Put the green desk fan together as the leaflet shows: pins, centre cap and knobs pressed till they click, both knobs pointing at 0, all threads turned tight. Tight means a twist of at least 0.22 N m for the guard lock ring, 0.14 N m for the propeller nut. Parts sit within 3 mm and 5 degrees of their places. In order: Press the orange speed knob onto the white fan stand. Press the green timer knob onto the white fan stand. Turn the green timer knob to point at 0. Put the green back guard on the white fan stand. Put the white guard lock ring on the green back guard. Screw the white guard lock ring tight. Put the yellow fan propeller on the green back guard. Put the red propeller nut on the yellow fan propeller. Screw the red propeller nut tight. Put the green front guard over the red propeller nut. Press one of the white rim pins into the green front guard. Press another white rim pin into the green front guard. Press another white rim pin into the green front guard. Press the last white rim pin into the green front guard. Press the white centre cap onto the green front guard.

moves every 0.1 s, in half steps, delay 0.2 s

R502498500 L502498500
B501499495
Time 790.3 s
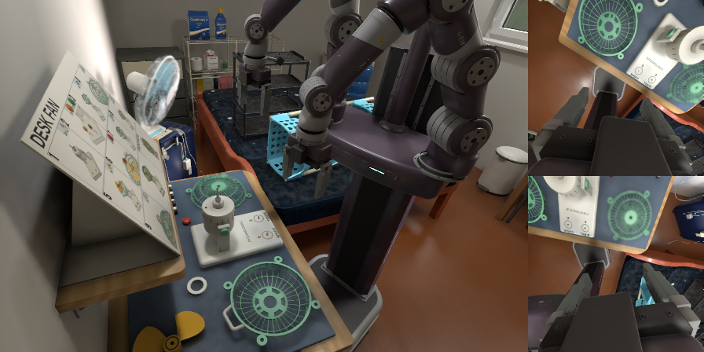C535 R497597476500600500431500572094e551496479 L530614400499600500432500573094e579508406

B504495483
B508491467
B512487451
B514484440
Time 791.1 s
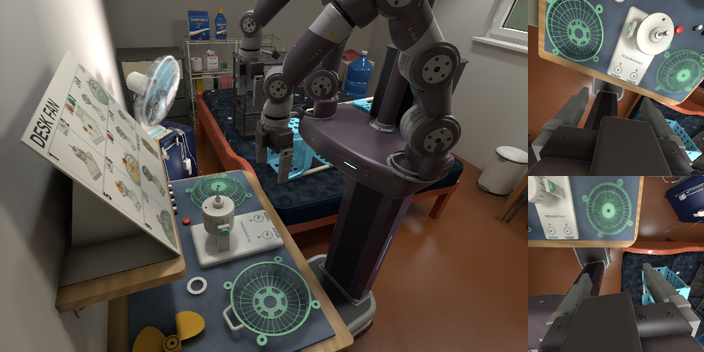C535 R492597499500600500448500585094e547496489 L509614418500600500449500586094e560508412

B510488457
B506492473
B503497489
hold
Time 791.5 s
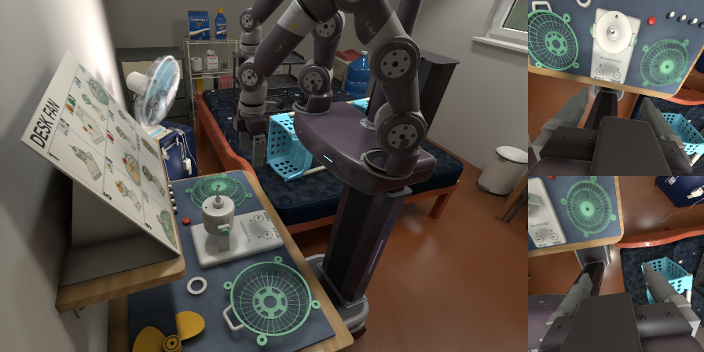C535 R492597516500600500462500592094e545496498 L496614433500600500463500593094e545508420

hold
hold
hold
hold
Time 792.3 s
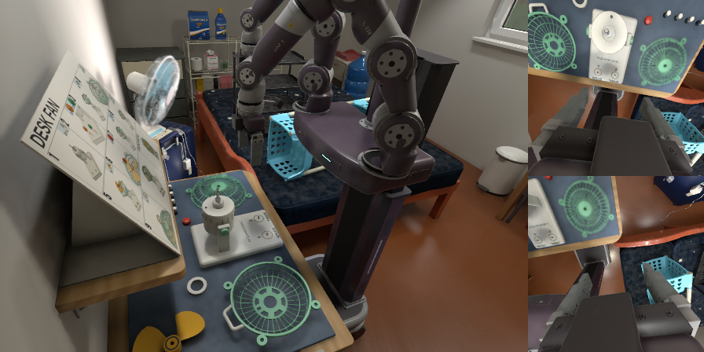C535 R492597517500600500462500593094e544496500 L496614434500600500464500593094e543508421

R498526460 L509542470500500500496
R495544432 L512570452
R492558410500500500491 L517594439500500500460
R490566399 L519606433500500500460
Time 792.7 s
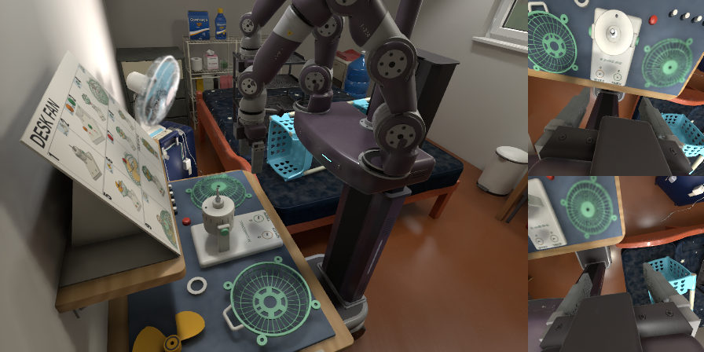C535 R492601511500600500463500593094e542496500 L497620430500600500464500593090e541509420

R491570397498500502460 L521608431500500500460
R492574400498500502460 L521608431500500502460
R492576402498500502460 L521610433500500502460
R492578404496500502461 L519608439498500502483
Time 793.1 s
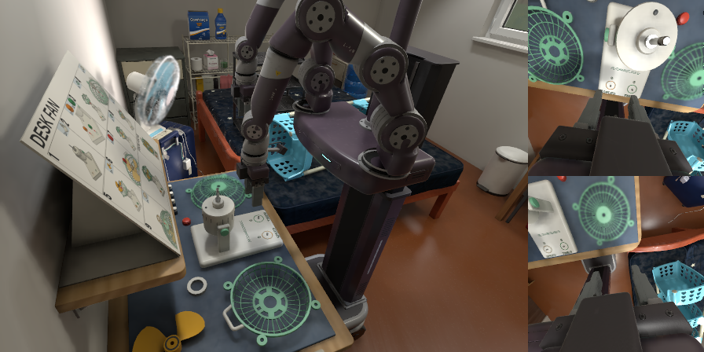C535 R489617490500600501463499593045e529499496 L500644416501600501464500593032e528520415

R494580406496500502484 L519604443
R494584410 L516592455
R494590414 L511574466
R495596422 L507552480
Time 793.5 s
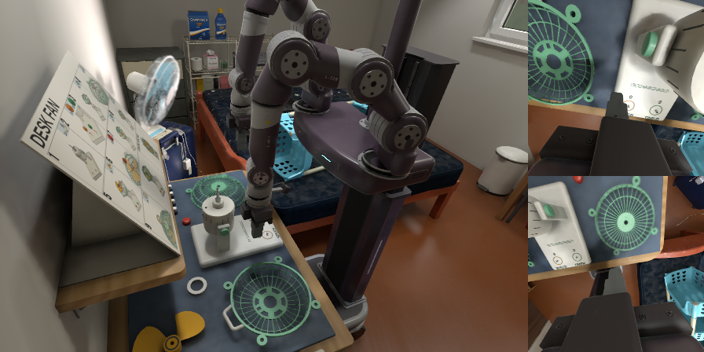C535 R488635469500600502463499593000e511509481 L504667403501600500464500593000e516539405

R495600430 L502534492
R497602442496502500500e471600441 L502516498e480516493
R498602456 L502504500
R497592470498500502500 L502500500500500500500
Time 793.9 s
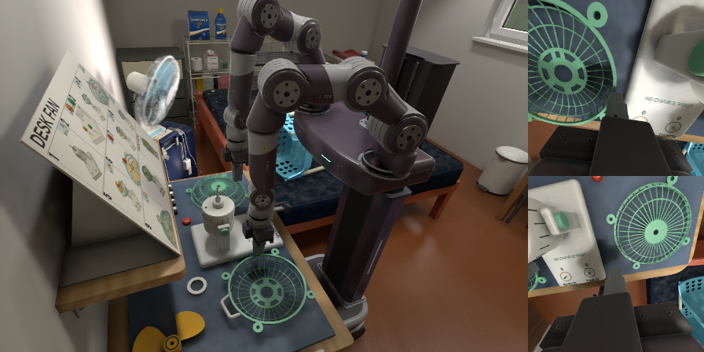C535 R486659451501600501463499593000e498533461 L505678399500600500464500593000e511552400

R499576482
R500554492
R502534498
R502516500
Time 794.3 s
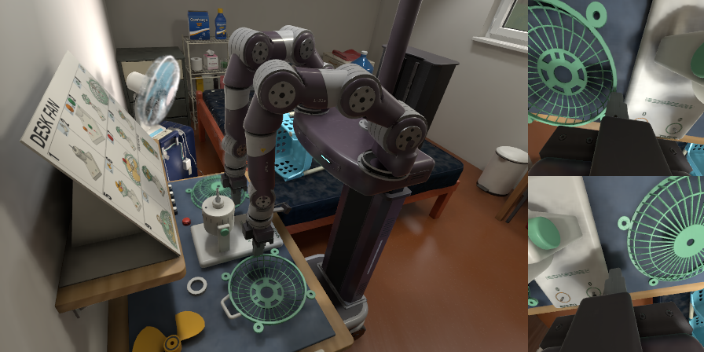C535 R486675447501600501464500593000e495547455 L505678399500600500464500593000e511552399

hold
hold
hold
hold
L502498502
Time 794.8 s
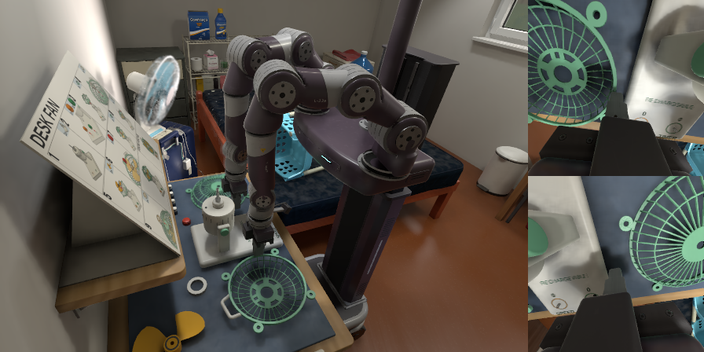C535 R486678447500600500463500593000e494551454 L505678399500600500464500593000e511552399

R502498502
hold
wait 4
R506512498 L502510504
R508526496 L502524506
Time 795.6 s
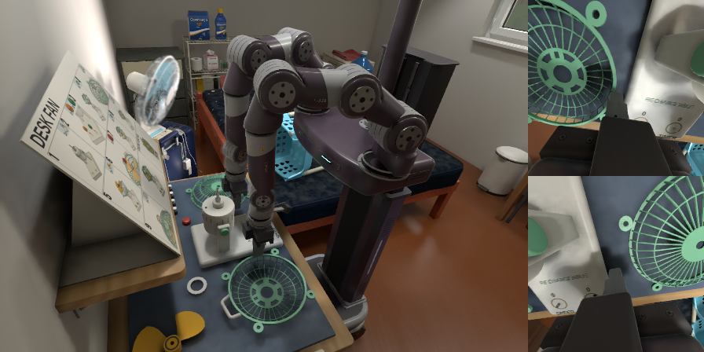C535 R486678447500600500463500593000e494551454 L505678399500600500464500593000e511552399

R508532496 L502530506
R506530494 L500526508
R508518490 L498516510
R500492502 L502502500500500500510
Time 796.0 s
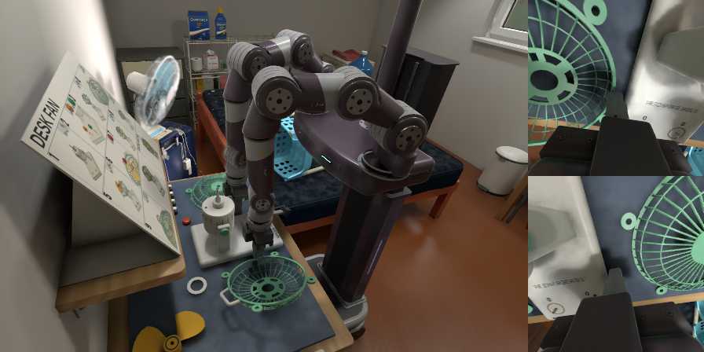C535 R487684446500600500464500593000e494558452 L505683400500600500464500593000e509556400

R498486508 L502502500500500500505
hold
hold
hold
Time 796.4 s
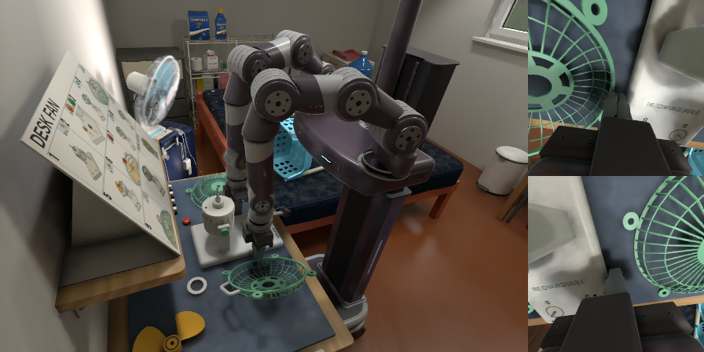C535 R487684446500600500464500593000e494557452 L505683400500600500464500593000e509556400

L502496500
L502492500
L500488502
L502488502
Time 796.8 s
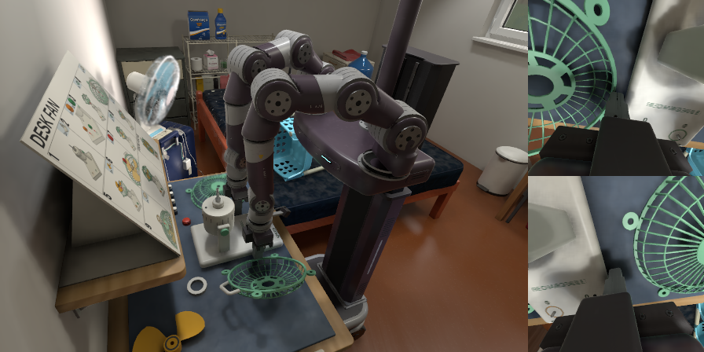C535 R487684446500600500463500593000e494557452 L505682400500600500464500593000e509556400

L502488502
L502488500
L502488500
L502490500
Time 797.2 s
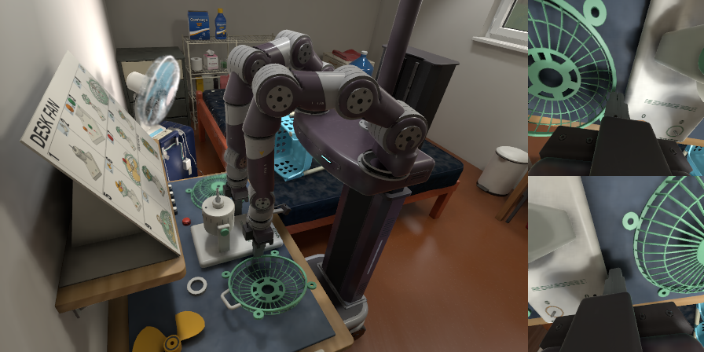C535 R487684446500600500463500593000e494557452 L505680400500600500464500593000e510554400

L502488500
L502488500
L502490502
L500490502
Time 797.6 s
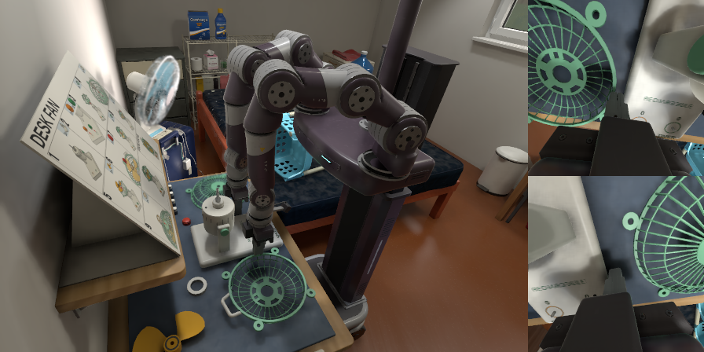C535 R487684446500600500463500593000e494557452 L505678400500600500464500593000e511551400

hold
hold
hold
hold
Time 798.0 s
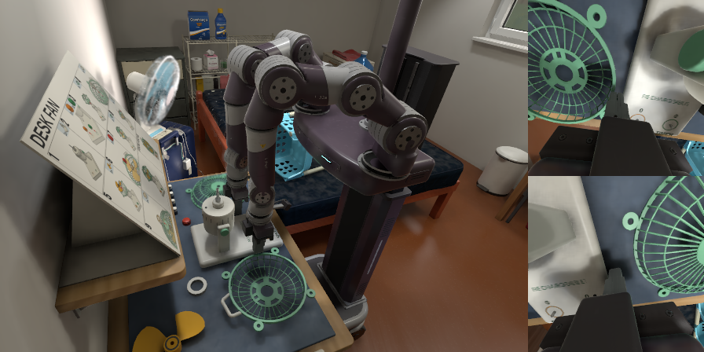C535 R487684446500600500463500593000e494557452 L505676400500600500464500593000e511550401

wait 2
L506500510
L509502520
L507508520
L505514512
L504512504
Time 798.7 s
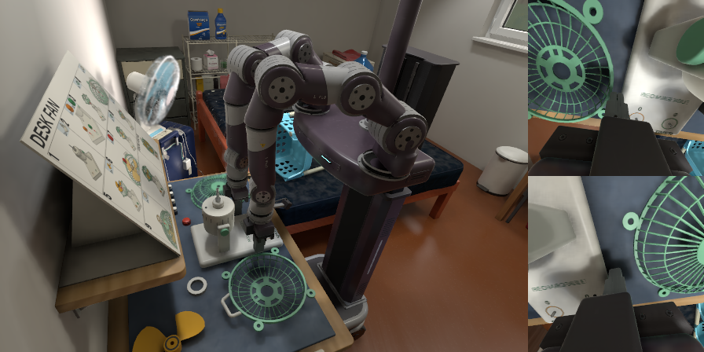C535 R487684446500600500463500593000e494557452 L505677402500600500464500593000e511550403

L504506496
L507502488
L507500480
L507502476
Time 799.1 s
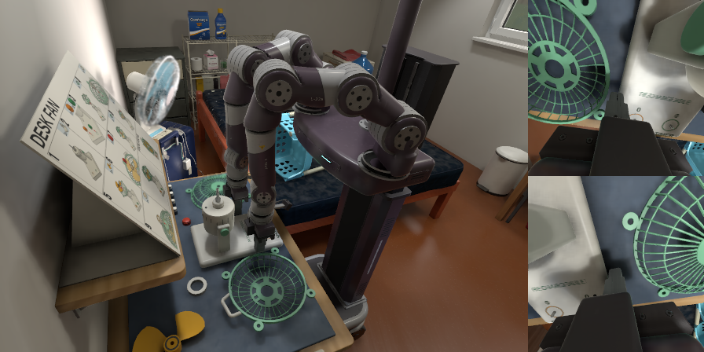C535 R487684446500600500463500593000e494557452 L506679403500600500464500593000e510553403

L509504472
L511506472
L509504474
L501502488
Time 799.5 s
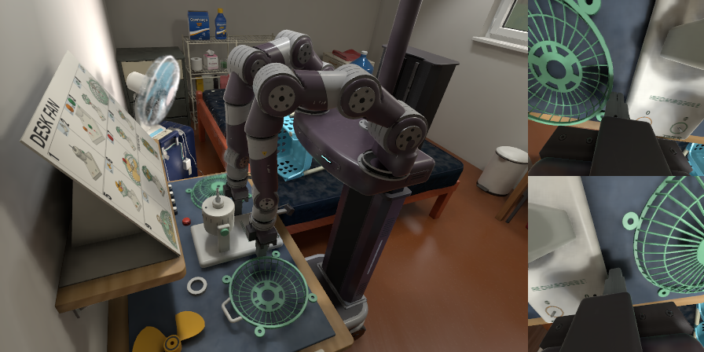C535 R487684446500600500463500593000e494557452 L508680397500600500464500593000e511554397

L492502506
L487502521
L485502527
L489500520
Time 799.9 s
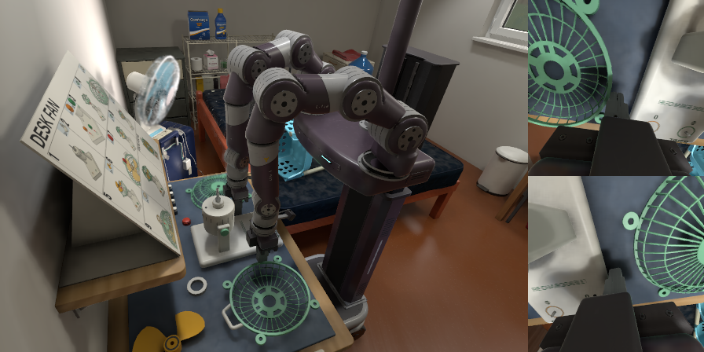C535 R487684446500600500463500593000e494557452 L507681396500600500464500593000e510555397

hold
hold
hold
hold
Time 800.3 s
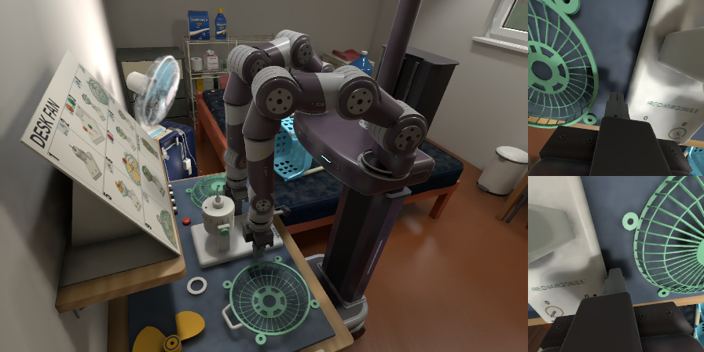C535 R487684446500600500463500593000e494557452 L505682399500600500464500593000e510555400

hold
hold
hold
R504504500 L500510504
R504510498 L498520510
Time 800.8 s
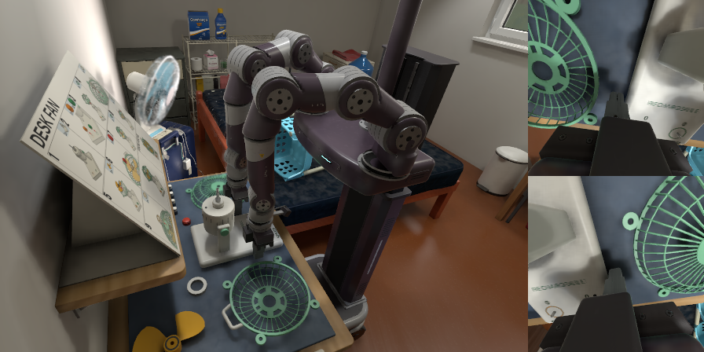C535 R487684446500600500463500593000e494557452 L505682399500600500464500593000e510555400

R506508494e510512498 L495516512e494514506
R506502492 L495504514
R504498494 L500500510
hold
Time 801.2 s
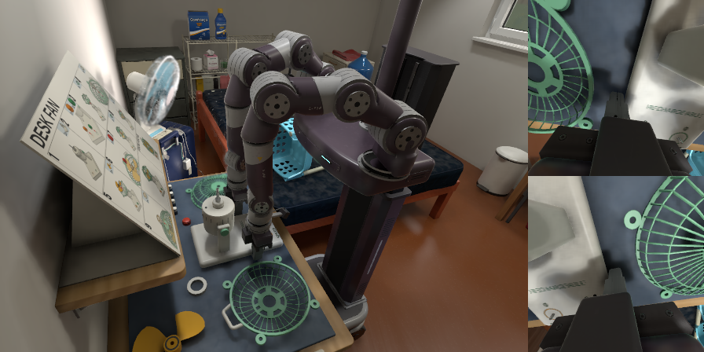C535 R487686445500600500463500593000e495559452 L504685400500600500464500593000e509558401

hold
R502490498 L500492504
R504484496 L500484504
R508480498 L504480506
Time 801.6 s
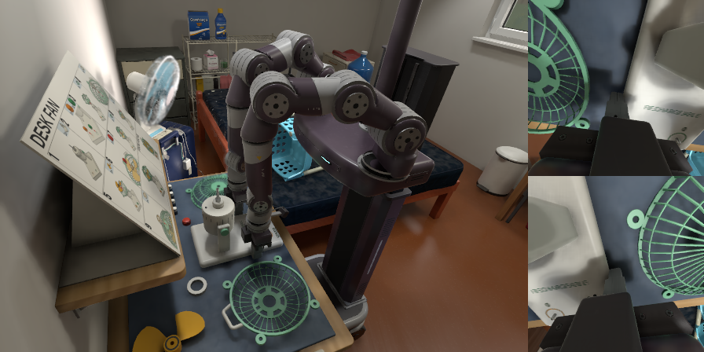C535 R488686445500600500463500593000e496559452 L504685401500600500464500593000e509558402

R516480501 L512480511
R526486503e503486488 L521486513e504490506
R532494505e505492486 L529494515500500502500
R526500505e503500486 L523502515e502500508
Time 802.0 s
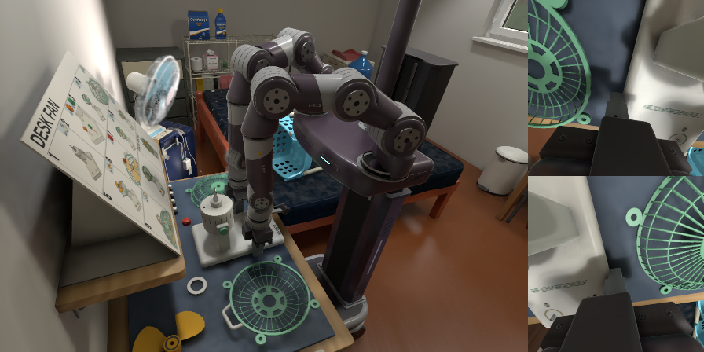C535 R489683445501600501463500593000e497556452 L505682402501600500464500593000e509555403

R520506503e502508490 L517506513e500510508
R512512499e500512492 L508512508
R504514498e496516494 L502514504
R498508502 L502506498
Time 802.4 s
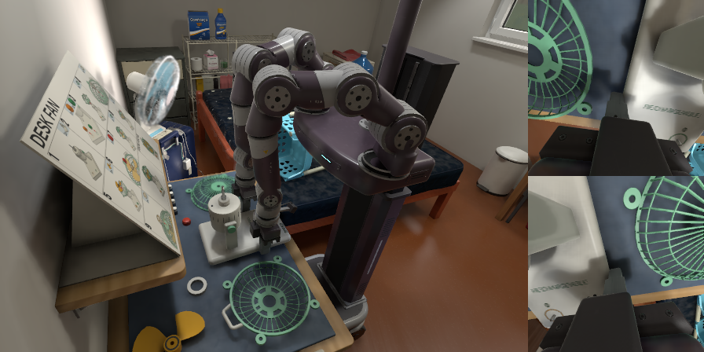C535 R494684447500600501463499593000e497557450 L511683404500600499464501593000e509557404

R496500508 L502500492
hold
hold
L502498500
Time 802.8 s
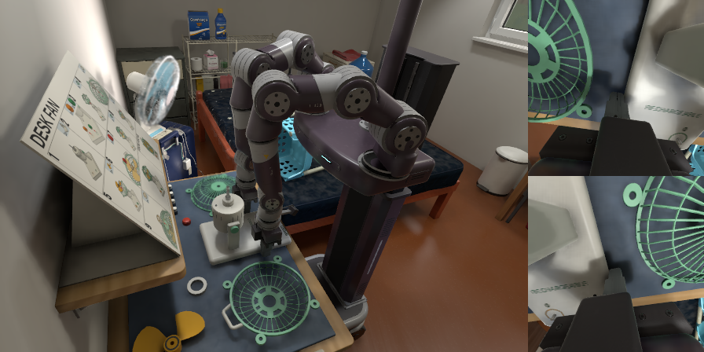C535 R494686448500600500463500593000e496558450 L511685403500600500464500593000e509558403

R502498502
R502496502 L502494500
R500480502 L502478500
R500460502 L502462500
R498438506 L514452497500496500500
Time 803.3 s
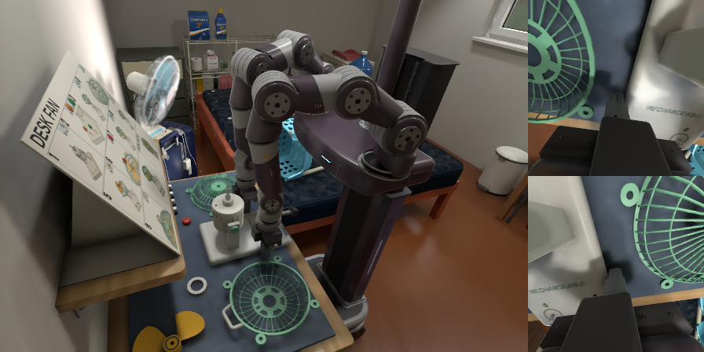C535 R494685448500600500463500593000e496557451 L511684403500600500464500593000e510556403

R489424512 L528448491500492500500
R473422525 L547434482500484500500
R452430538500500500510e493436562 L563418471500476500500
R428444549500500500508e485458573 L568408459500468500500
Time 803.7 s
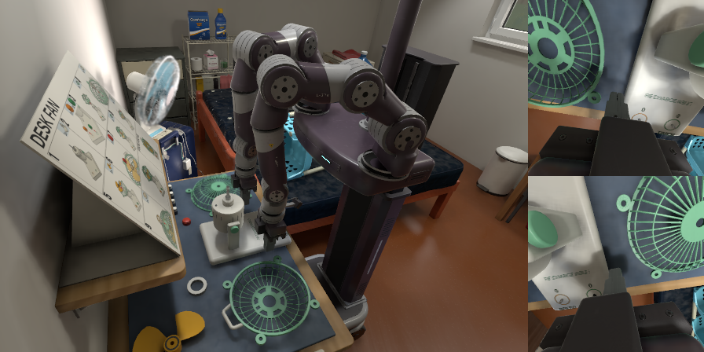C535 R493673450500600500464500593000e498546454 L514675402500600500461500592000e513548402

R408458554502500500525 L566404451498464498500
R392474551 L559404443498460498500
R382490547502502500525 L549404436500460498500
R378502537500502502500 L537406430500460498500e615414477
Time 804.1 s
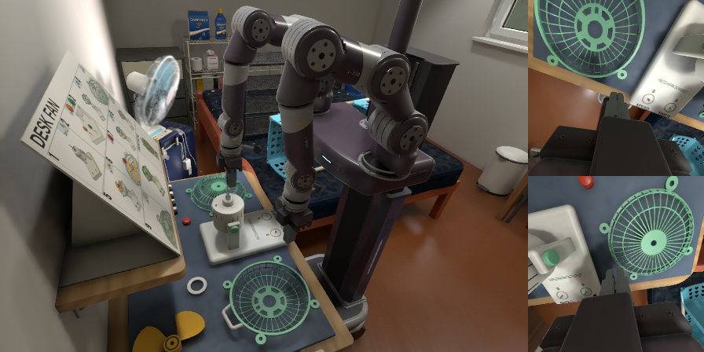C535 R475660460500600500463500593028e492536472 L529653392499600500439499579000e531524390

R375508526500500506500 L527408423500462498500
R371516516497500512500 L516412421500466498500
R370520504495500518500 L508420416500470498500
R370526492493500520500 L497438422498478498500
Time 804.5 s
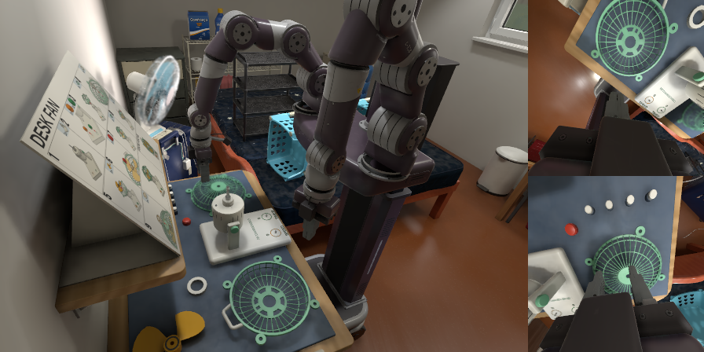C535 R452661467499600499464501593045e485542478 L536635378499600500421499561000e550511387

R373530484493500522500 L491458434498486496500
R381534477493500522500 L490484452
R393534471493500520500 L491502470
R415532470495500518500 L497504486
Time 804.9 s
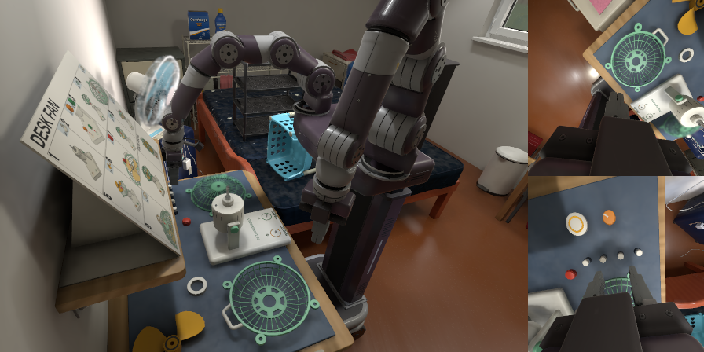C535 R421667465486599494464501593045e474561480 L535621361500600500411500546000e560505386

R435532473495500514500
R461528480
R480522489
R490512494
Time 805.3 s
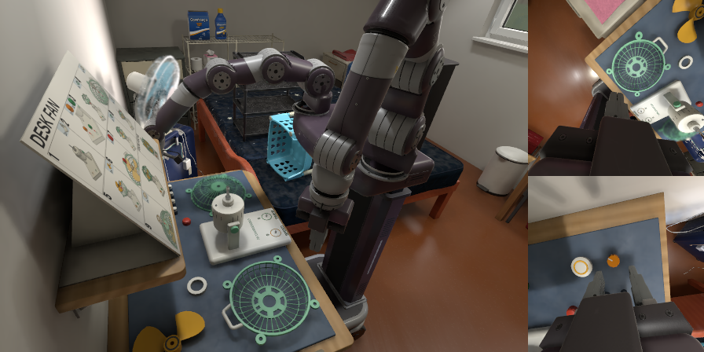C535 R404675459477597491464500593045e472579479 L534622358500600500411500546000e559506385

hold
hold
hold
R502498502
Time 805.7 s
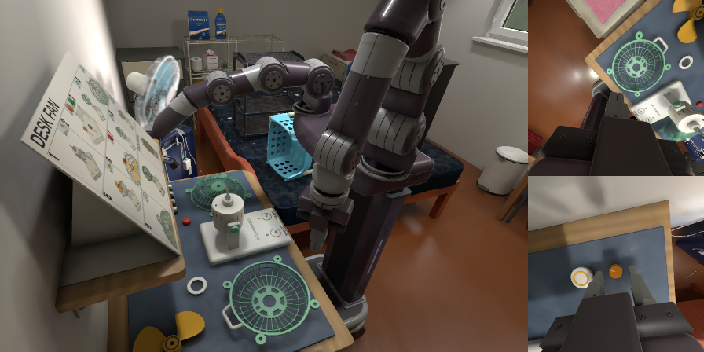C535 R402677458476597490464500593045e472582479 L534622358500600500411501546000e559506385

hold
hold
R502498500
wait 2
R502510498
R502522498
R502530498
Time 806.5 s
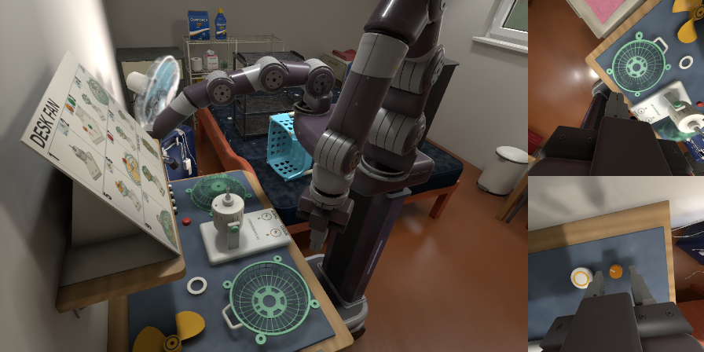C535 R402677458476597490464500593045e472582479 L534622358501600500411501546000e559506385

R502530498
R502526500
R502522500
R502512500
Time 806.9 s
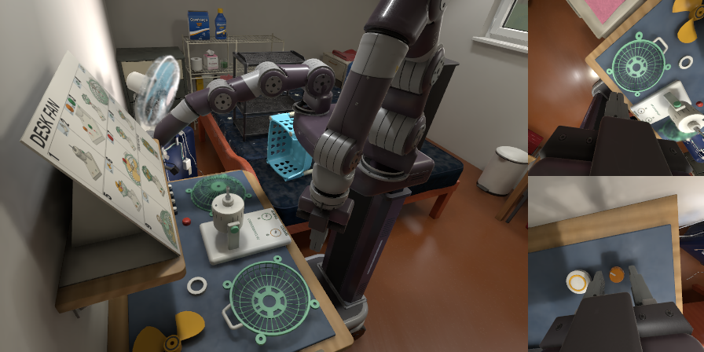C535 R402684457476597490464500593045e473592478 L534622358500600500411501546000e559506385

hold
hold
R504498502502500500460
R502498502502500500460
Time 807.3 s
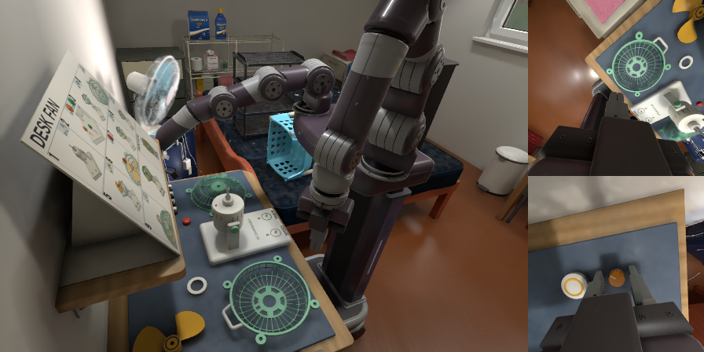C535 R402686457476597490464500593045e473594478 L534622358500600500411501546000e559506385

R502498502500500500472
hold
hold
hold
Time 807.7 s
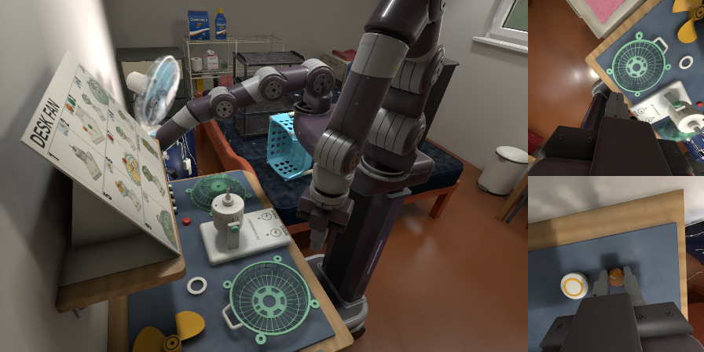C535 R402686457476597491464500593027e473594478 L534622358500600500411501546000e559506385

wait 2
R508486502
R520474507500498502500
R547462516
R579456526500498498500
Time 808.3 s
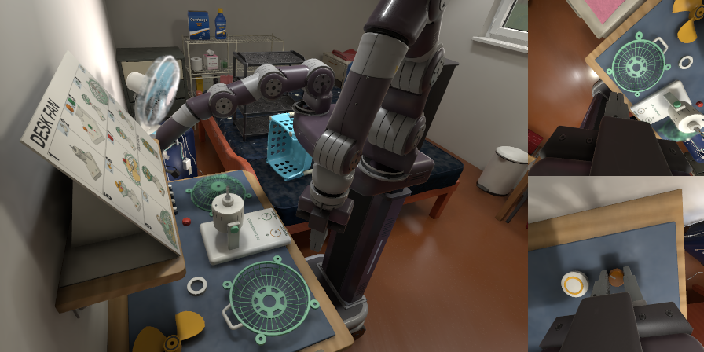C535 R404684458475596491463500593027e473588478 L534622358501600500411501546000e559506385

R605448527502502490500
R619444523505508486500
R626448512505516484500
R628454502505522482500
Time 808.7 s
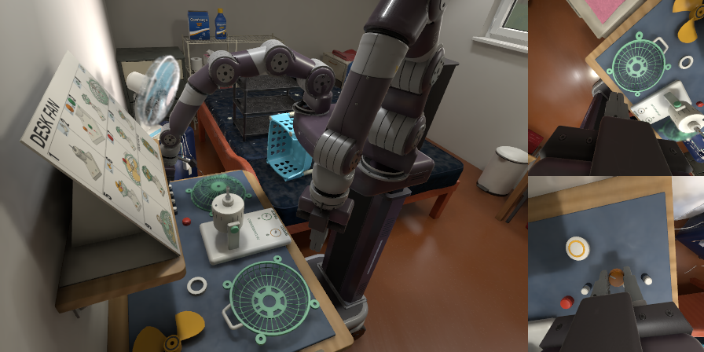C535 R424674463478597492465500594027e477561479 L534622358501600500411501546000e559506385

R630462492505528484500
R631468484503536486500
R631474474501540488500
R628480466500542492500
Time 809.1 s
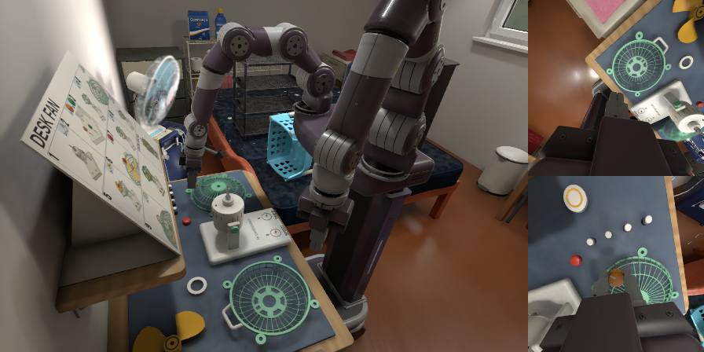C535 R448666462486599498482500598027e484548476 L534622358501600500411501546000e559506385

R626488458500544496500
R622496449500544498500
R619502441500540502500
R613508437502536504500
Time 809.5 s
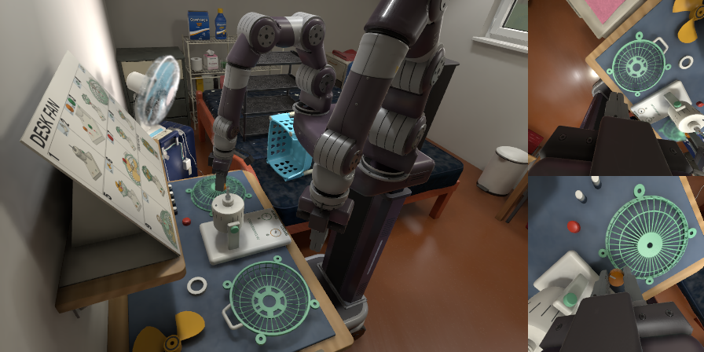C535 R475662454489599502514500599027e499540468 L534622358501600500411501546000e559506385

R609512431502530506500
R603516426502524508500
R595518426504518510500
R589522430504514510500
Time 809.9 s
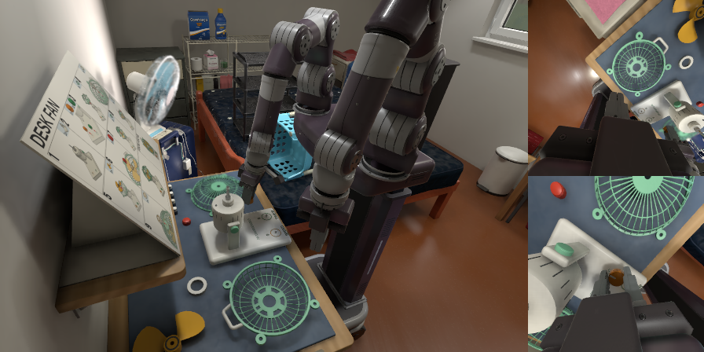C535 R501664437484598508540499592027e525544458 L534622358501600500411501546000e559506385

R575526441504510508500
R556528454502506506500
R535528470500502504500
R519524483
